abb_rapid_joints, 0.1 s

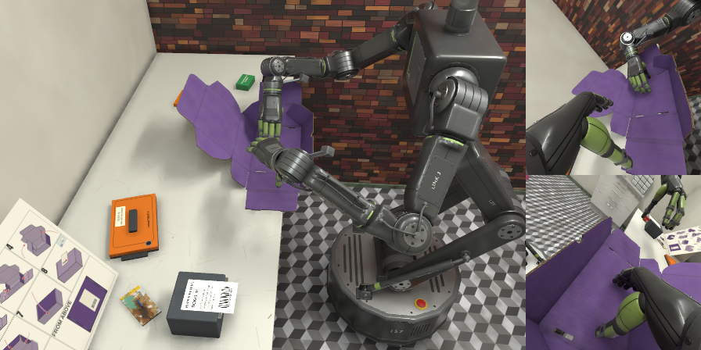R joints 45 20 -41 83 72 -84 -53, 487 -53 824, 0 0 -100, -3 100 0, 88, tips 15 -5 124, 21 99 125, 4 99 125, -12 99 122, -28 99 105. L joints 22 45 -6 106 88 -70 -38, 478 225 934, 19 -33 -93, -48 79 -38, 96, tips 15 12 123, 21 -105 125, 4 -106 126, -13 -107 122, -28 -104 102. Torso joints 394. Base. Camera 379 1098 1711, 10 -73 -68, -99 -11 -2
T_ROB_R: MoveAbsJ [45.0,20.0,-40.7,82.7,72.1,-84.4,-52.6], vmax, fine, tool0;
T_ROB_R: g_MoveTo 88.3;
T_ROB_R: Set_thumb [15.0,-4.6,124.2];
T_ROB_R: Set_index [20.8,98.8,125.1];
T_ROB_R: Set_middle [4.0,98.5,125.3];
T_ROB_R: Set_ring [-12.1,99.1,121.8];
T_ROB_R: Set_little [-27.5,98.7,105.3];
T_ROB_L: MoveAbsJ [21.9,45.0,-6.3,105.8,88.4,-70.4,-37.9], vmax, fine, tool0;
T_ROB_L: g_MoveTo 96.0;
T_ROB_L: Set_thumb [14.6,11.8,123.1];
T_ROB_L: Set_index [21.2,-104.5,124.6];
T_ROB_L: Set_middle [3.8,-106.3,125.5];
T_ROB_L: Set_ring [-12.9,-106.8,121.5];
T_ROB_L: Set_little [-27.8,-104.3,102.2];
Set_torso [394.2];
Set_base [0.0,0.0,0.0];

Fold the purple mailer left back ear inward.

T_ROB_R: MoveAbsJ [44.8,19.9,-40.7,82.5,72.0,-84.2,-52.9], vmax, fine, tool0;
T_ROB_R: g_MoveTo 88.9;
T_ROB_R: Set_thumb [15.1,-4.7,124.0];
T_ROB_R: Set_index [20.9,98.8,125.1];
T_ROB_R: Set_middle [4.0,98.9,125.1];
T_ROB_R: Set_ring [-12.2,98.9,121.8];
T_ROB_R: Set_little [-27.2,99.2,105.1];
T_ROB_L: MoveAbsJ [22.0,45.0,-6.3,105.8,88.4,-70.5,-37.9], vmax, fine, tool0;
T_ROB_L: Set_thumb [14.6,11.7,123.4];
T_ROB_L: Set_index [21.3,-106.0,124.4];
T_ROB_L: Set_middle [3.7,-105.7,125.3];
T_ROB_L: Set_ring [-12.9,-106.7,121.6];
T_ROB_L: Set_little [-27.8,-104.4,102.4];
Set_base [0.0,-0.1,0.0];
